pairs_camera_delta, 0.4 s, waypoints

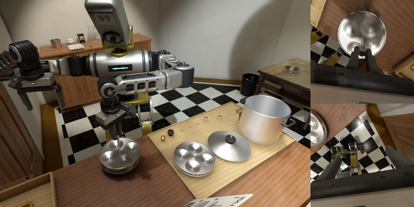R -417 8 693, 2 84 55, -99 9 -11, 110. L -149 121 698, 2 83 55, -61 45 -66, 17. Base. Camera 638, -2 -84 -55

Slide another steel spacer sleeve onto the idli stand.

R: position x=+1 y=+0 z=+0 | L: position x=+0 y=+8 z=+5 rotation rx=-0.2 ry=-0.3 rz=+0.3 grip=-17 | base forward=+0 left=+0 turn_left=+0.0
